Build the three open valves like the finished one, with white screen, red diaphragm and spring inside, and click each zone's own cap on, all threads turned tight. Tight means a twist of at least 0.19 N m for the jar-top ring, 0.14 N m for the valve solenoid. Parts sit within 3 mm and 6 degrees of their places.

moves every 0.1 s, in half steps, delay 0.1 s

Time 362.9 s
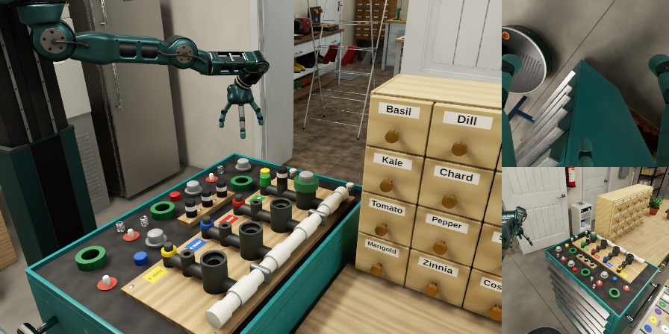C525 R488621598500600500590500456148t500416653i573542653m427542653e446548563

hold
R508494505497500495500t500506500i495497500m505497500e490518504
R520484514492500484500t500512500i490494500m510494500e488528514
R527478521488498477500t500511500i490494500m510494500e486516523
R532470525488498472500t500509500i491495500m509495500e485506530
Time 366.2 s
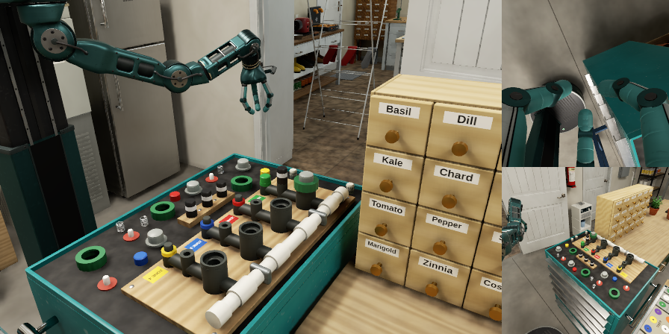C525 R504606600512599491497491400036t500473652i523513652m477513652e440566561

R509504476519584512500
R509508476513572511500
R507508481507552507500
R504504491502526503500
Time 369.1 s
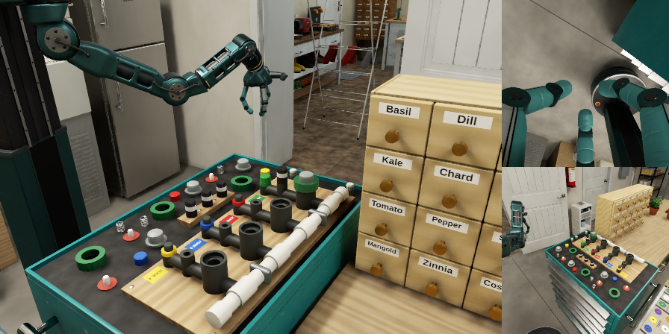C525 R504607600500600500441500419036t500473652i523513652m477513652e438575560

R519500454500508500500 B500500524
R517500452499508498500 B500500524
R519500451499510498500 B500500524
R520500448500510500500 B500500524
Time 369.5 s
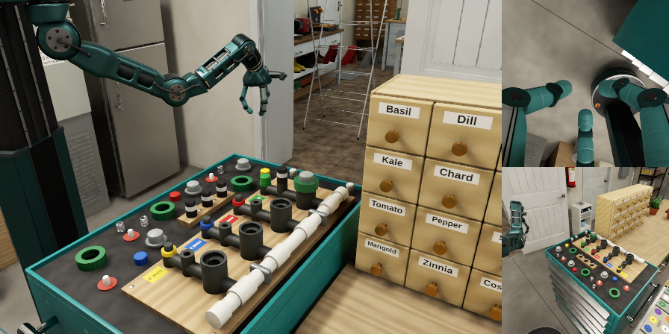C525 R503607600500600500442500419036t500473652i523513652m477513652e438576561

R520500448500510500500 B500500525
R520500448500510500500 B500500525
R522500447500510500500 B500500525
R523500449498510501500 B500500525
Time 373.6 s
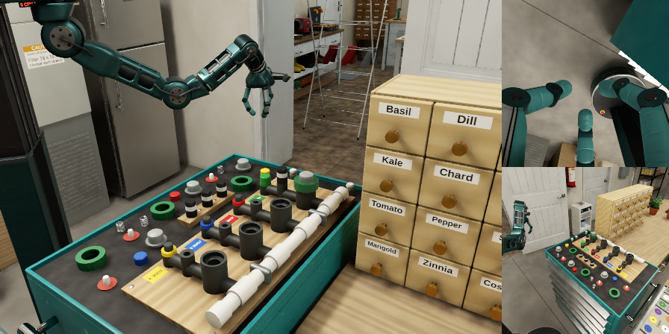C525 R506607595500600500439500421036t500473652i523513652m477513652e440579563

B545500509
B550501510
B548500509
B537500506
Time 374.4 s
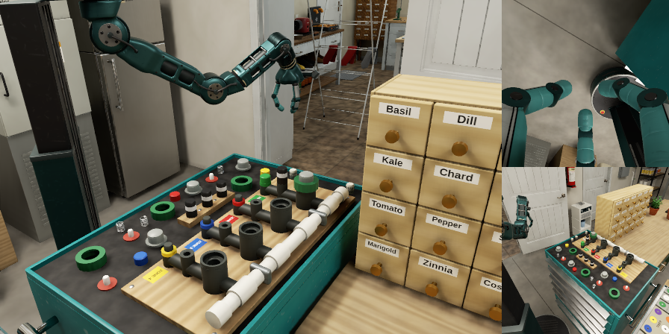C525 R532608608499600500441499419036t500473652i523513652m477513652e465579573

R502500496 B500500458
B501500447
B500500438
R501500497 B500500432
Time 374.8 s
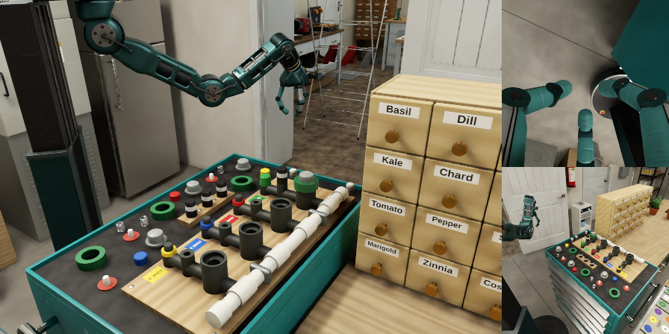C525 R537607590500600500433500426036t500473652i523513652m477513652e467579563

B500500427
B500500424
B500500424
B500500426
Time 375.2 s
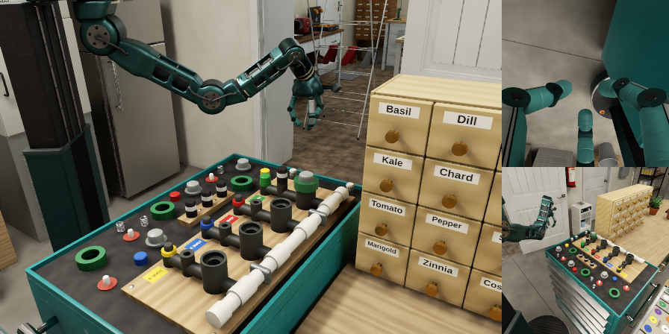C525 R543607555500600500419500442036t500473652i523513652m477513652e470579544

B500500431
B500500439
B500500449
B500500460
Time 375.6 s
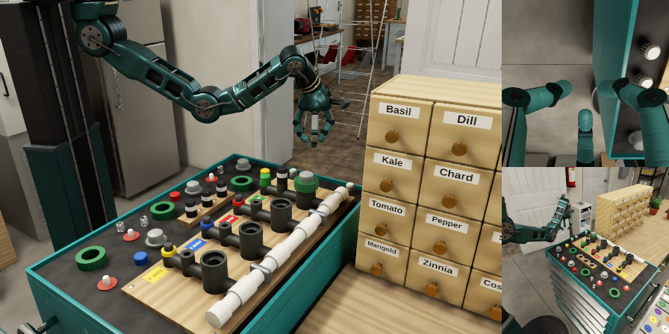C525 R542607521500600501408500460036t500473652i523513652m477513652e468579525

B500500472
R502502503 B500500485
R501500506
hold
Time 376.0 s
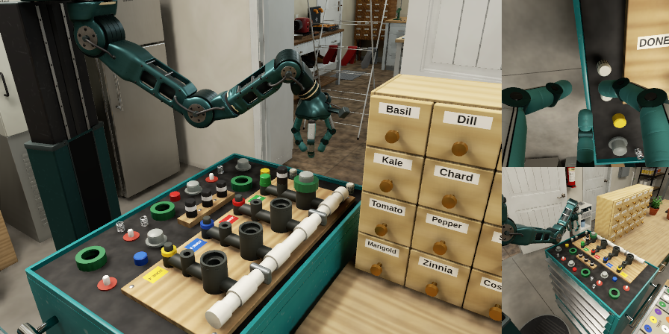C525 R539607506500600501405500468036t500473652i523513652m477513652e466579517

hold
hold
hold
R500502496500502500500
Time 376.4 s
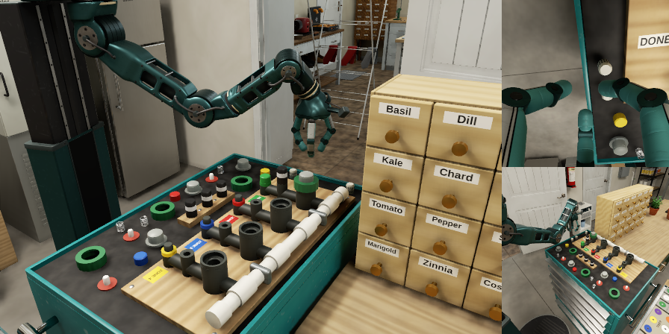C525 R539607507500600500405500468036t500473652i523513652m477513652e466579517

R495512484500516500500
R488526470500530500500
R486540462500536500500
R488546465500534500500
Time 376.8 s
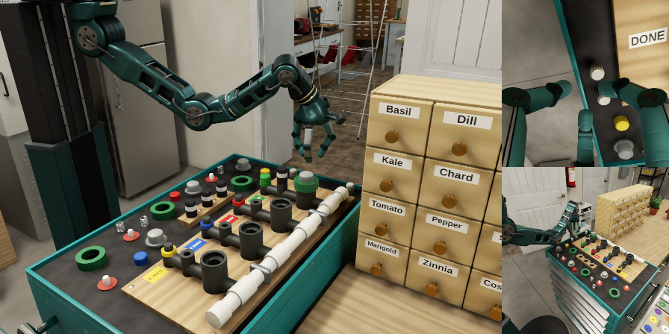C525 R538611503500600500402500482036t500473652i523513652m477513652e464581517

R494530478499520498500
hold
R500500500
R499500503498500501500
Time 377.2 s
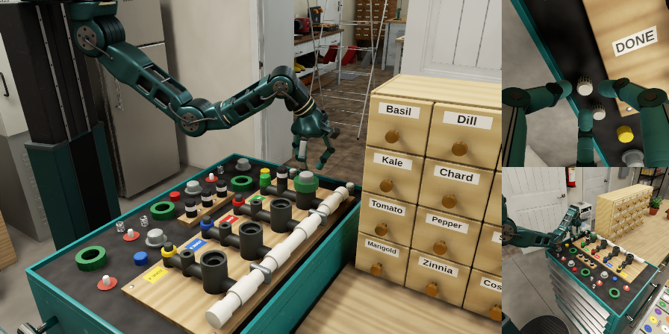C525 R537616499501600500400501495036t500473652i523513652m477513652e461585516

hold
hold
R500516500t500502500i498499500m502499500
R502530499t500504500i496498500m504498500
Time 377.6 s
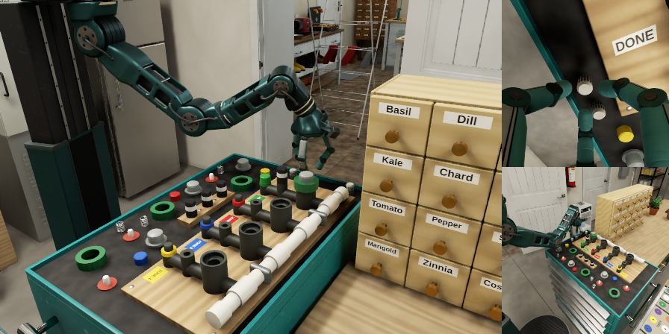C525 R537616499500600500400500495036t500474652i523513652m477513652e461585516

R500530500t500504500
R500518500t500504500i496498500m504498500
Rt500504500i496498500m504498500
Rt500504500i496498500m504498500
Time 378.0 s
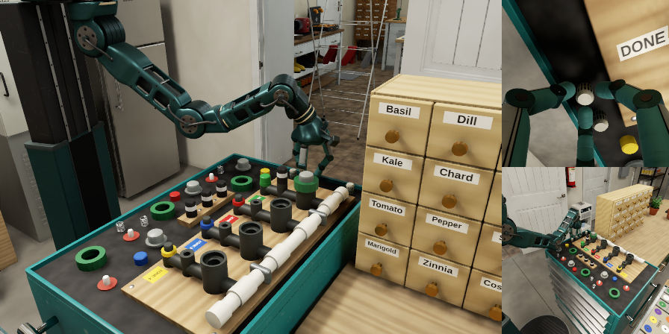C525 R537621499500600500400500495027t500478652i519511652m481511652e460586517

Rt500504500i496498500m504498500
Rt500504500i496498500m504498500
R500496500t500504500i496498500m504498500
R500486500500502500500t500502499i497498498m503498498
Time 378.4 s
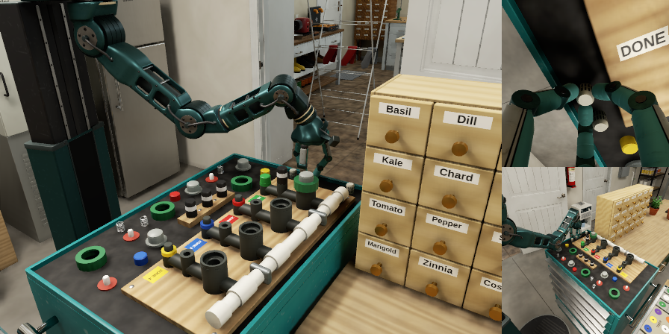C525 R537621499500600500400500495019t500482653i515509653m485509653e460586517

R498464497500508500500t500507496i490494494m510494494
R494440490500514500500t500511494i485491491m515491491
R486420473500516500500t500512494i484491491m516491491
R475414455501518502500
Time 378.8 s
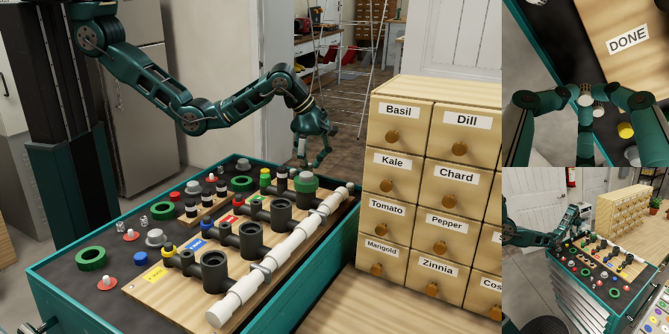C525 R536612497500600500400500502016t500484652i514508652m486508652e461584516

R465422435501518502500
R459436422500518500500
R454452413500518500500
R451464408500516500500
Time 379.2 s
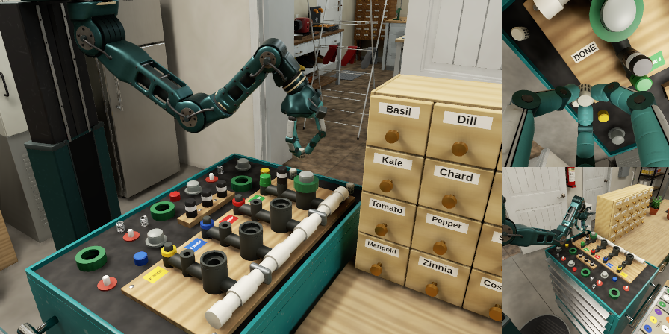C525 R528596483501600500401501515016t500484652i514508652m486508652e463579509

R450476406501516502500
R449482405501518502500
R448488403498518501500
R448494403498516501500
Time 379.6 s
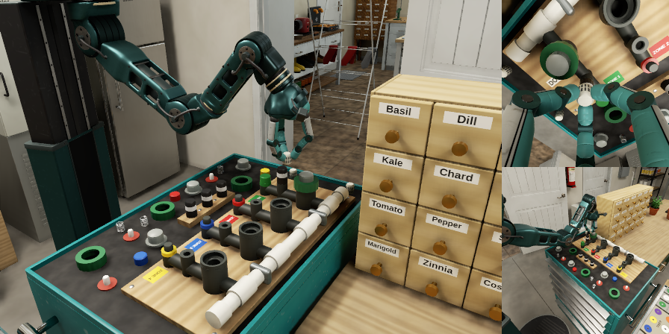C525 R517591463500600501404500528016t500484652i514508652m486508652e459576497

R449498405498516501500
R448500403500518500500
R448504403500518500500
R448508403500518500500
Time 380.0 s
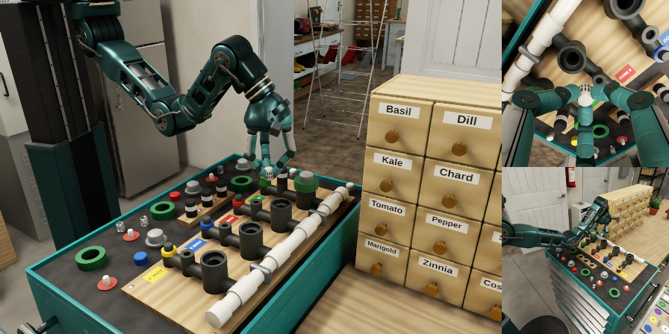C525 R506591442500600501408500540016t500484652i514508652m486508652e453573486

R449510405497518499500
R449512405497516499500
R449514405500516500500
R449516405500518500500
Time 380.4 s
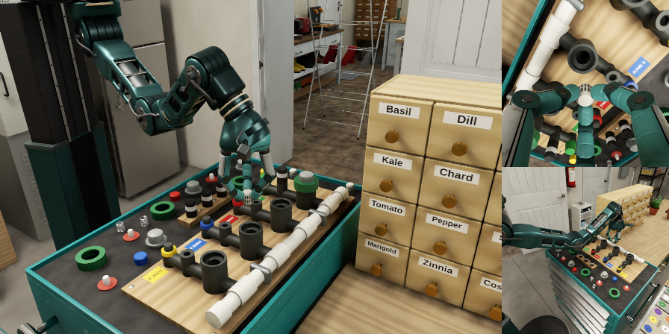C525 R495593421500600500414500551016t500484652i514508652m486508652e446569477

R449518405497518499500
R451522408497516499500
R455524419500516500500
R465522435500516500500
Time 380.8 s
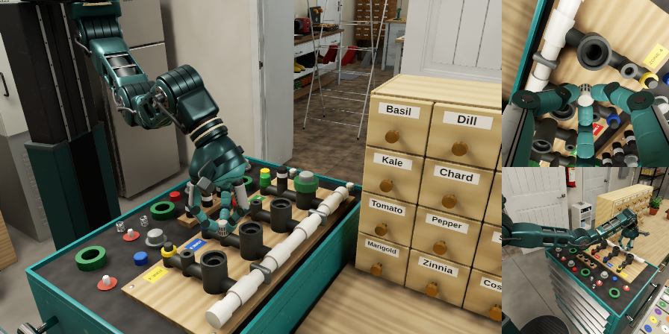C525 R484598401500600501421499562016t500484652i514508652m486508652e439560467

R482514462497512499500
hold
hold
hold
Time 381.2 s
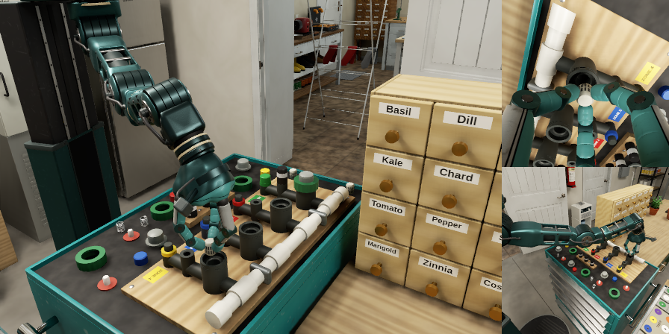C525 R480600394500600500426500567016t500484652i514508652m486508652e437553463

hold
hold
R502510499
R503520498498500501500
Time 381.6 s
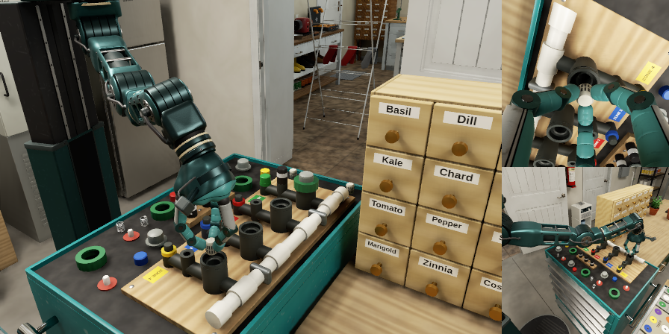C525 R481601394500600500426500567016t500484652i514508652m486508652e437553464

R503524498
R502522499
R500516500
R500508500
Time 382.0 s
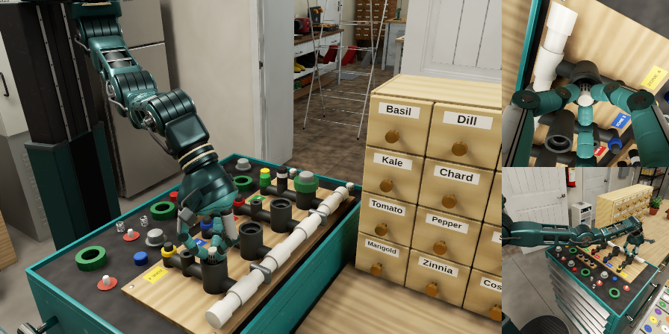C525 R481605394500600499426500567016t500484652i514508652m486508652e437553464

hold
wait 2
Rt500506497i493495496m508495496
R500500500500502500500t500501500i499500500m501500500
Rt500499500i501500500m499500500
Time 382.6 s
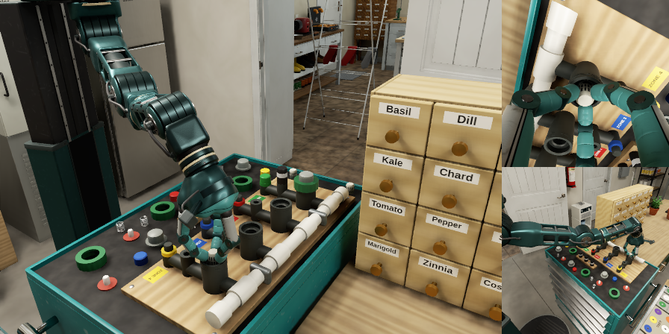C525 R481606394500600499426500567016t500484652i514508652m486508652e437554464

Rt500498500i501501500m499501500
R500498500t500498499i502501499m498501499
R500496504500498500500t500497500
R509484523500492500500t500492500i507504500m493504500
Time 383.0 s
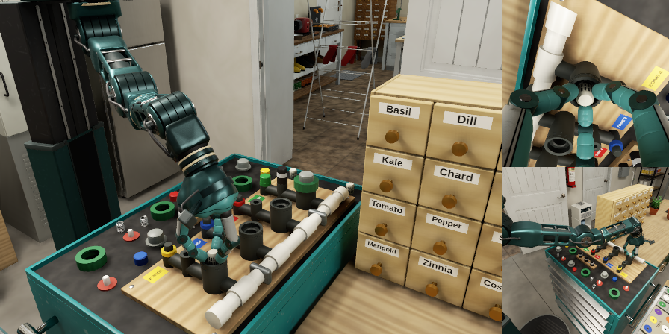C525 R481606394500600499426500567020t500481652i516509652m484509652e437554464

R519472547500484500500t500493501
R530468573500478500500
R537472592500478500500
R540476600503478501500
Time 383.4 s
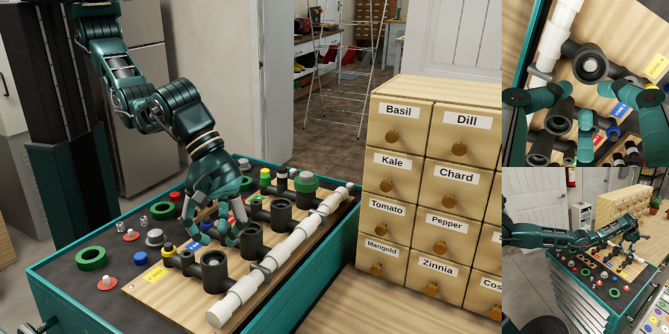C525 R485601403500600499420501559034t500474652i522513652m478513652e438563468

R541478602503478501500
R543482601503478501500
R542484599503478501500
R541486602501478502500
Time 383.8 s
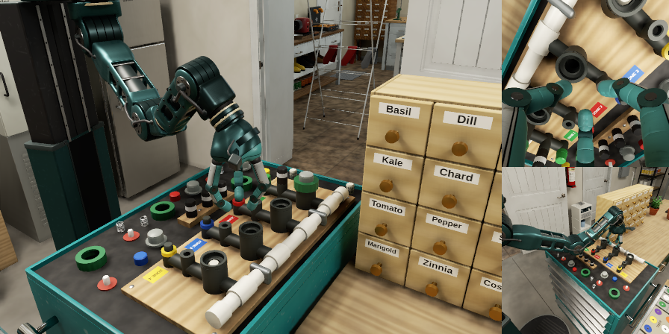C525 R493596424500600499411501546036t500474652i523513652m477513652e443573477

R541490602500480500500
R541492602502480499500
R541494602503478501500
R543496601503478501500
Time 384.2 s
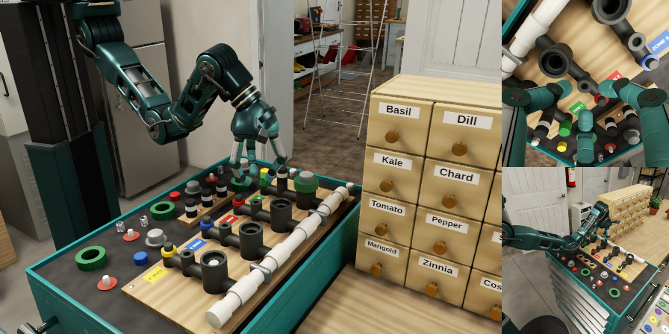C525 R502594446500600499405501531036t500474652i523513652m477513652e449579487

R542498599501478502500
R540504600501478502500
R540508600502480499500
R542512599502480499500
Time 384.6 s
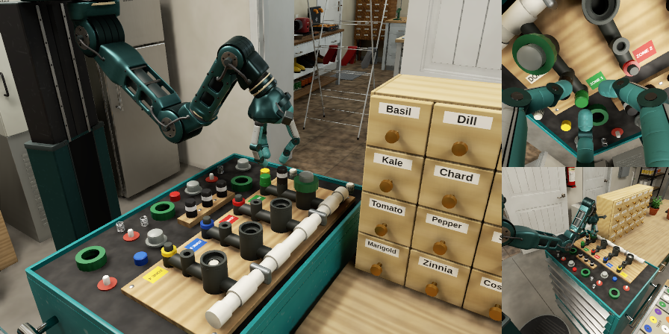C525 R511594467500600499401500515036t500474652i523513652m477513652e454582497

R542516599500478500500
R541526597500478500500
R538534594502480499500
R533550585503480501500
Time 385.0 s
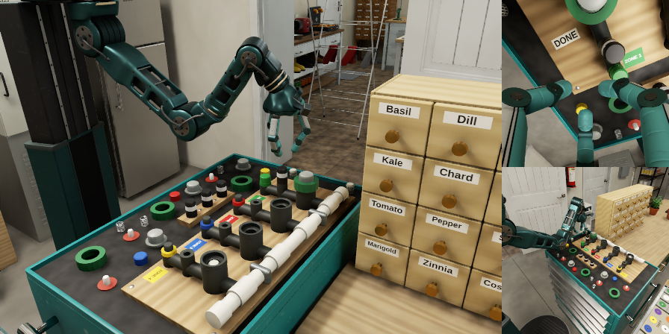C525 R520597489500600499400500499036t500474652i523513652m477513652e458585509

R529564574501478502500
R520572551500478500500
R512568528501480497500
R504542510502488499500
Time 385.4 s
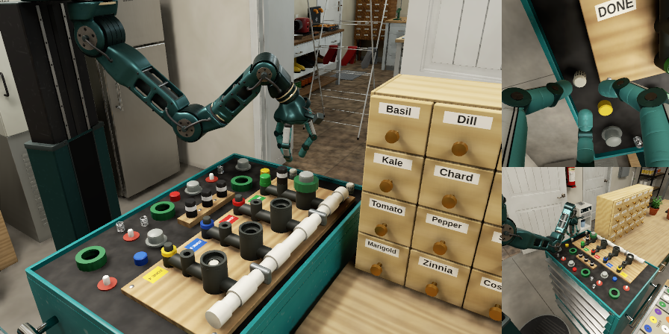C525 R526610504499600499401499484036t500474652i523513652m477513652e457590518

R501514502
hold
hold
R500516500t500503500i498499500m502499500
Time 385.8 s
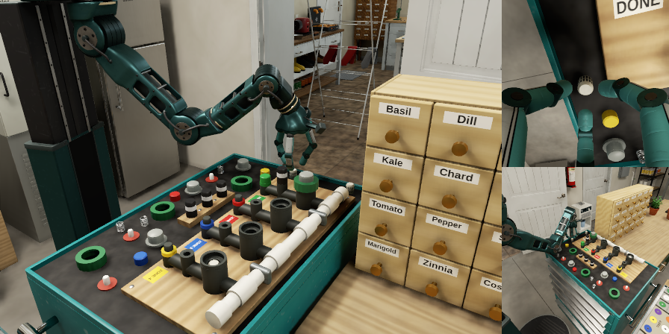C525 R526616505499600500402500478036t500474652i523513652m477513652e455592519

R499530498t500505500i496498500m504498500
R499530498t500505500
R500518500t500505500i496498500m504498500
Rt500505500i496498500m504498500
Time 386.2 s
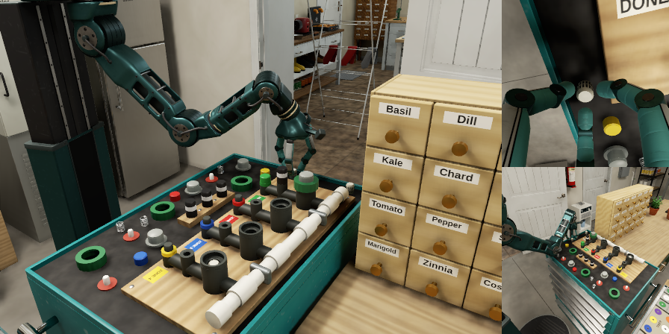C525 R526620505499600500402499478029t500478653i520511652m480512652e454593519

Rt500505500i496498500m504498500
R500500500t500505500i496498500m504498500
Rt500505500i496498500m504498500
R500496500t500501500i499500500m501499500
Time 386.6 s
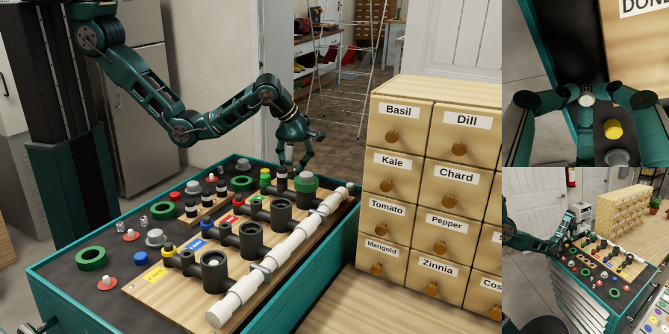C525 R526621505500600500402500479019t500484653i516509652m484509653e453594519

R499486498t500505497i493496496m507496496
R498462497t500510494i487493492m513492492
R498438492499502498500t500513493i484491490m517491490
R493420476i485491491
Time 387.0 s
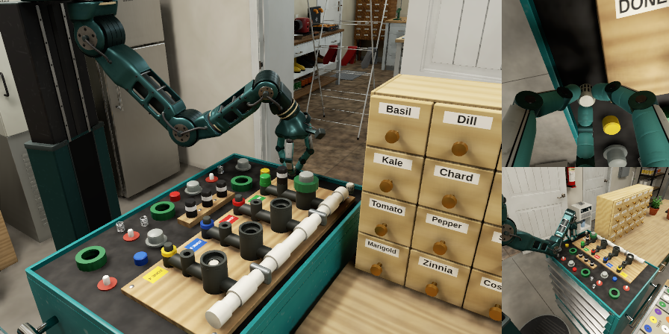C525 R526618505500600500402500479016t500485652i515509652m485509652e454593519

R486410457500502500500
R479418435
R474432420501502502500
R469450407
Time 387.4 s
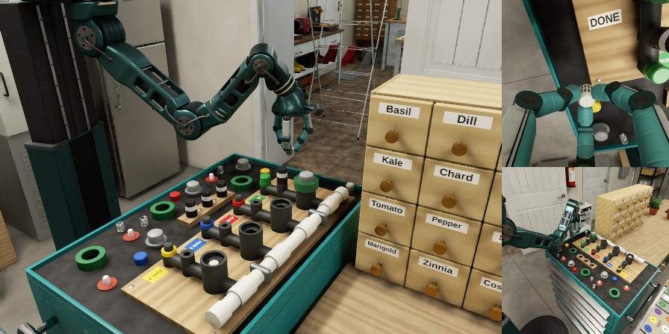C525 R523600497501600500402500480015t500486652i514508651m485508652e459585512

R468464402500502500500
R466478399500504500500
R465486397
R467494396
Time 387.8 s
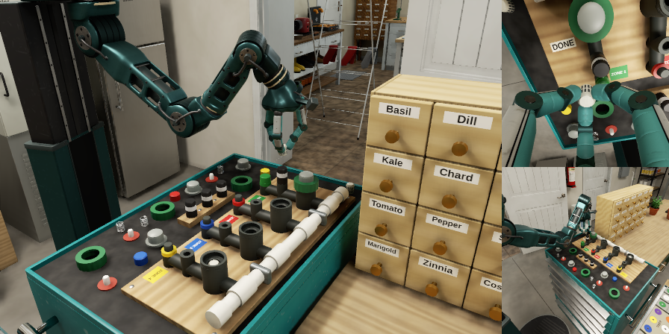C525 R517592476500600500402500482015t500486652i514508651m485508652e458579499

R467500396500502500500
R466506394
R467510396498502501500
R467514396
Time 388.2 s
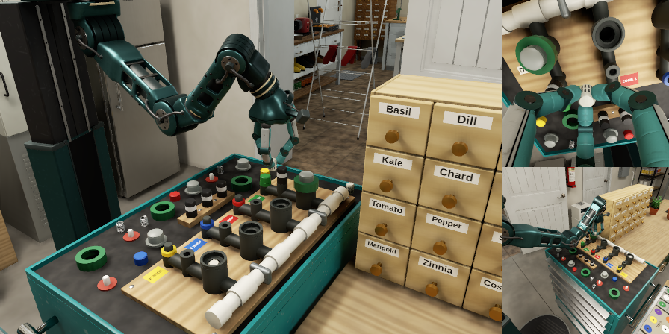C525 R509591454500600501401500483015t500486652i514508651m485508652e453573486

R466518399499502498500
R466522399
R467524400499504498500
R472526412
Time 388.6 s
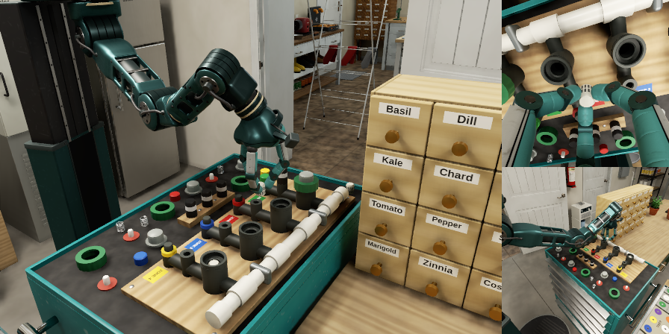C525 R502595431500600501401500484015t500486652i514508651m485508652e447565475

R478526429
R489518462
R496506490
hold
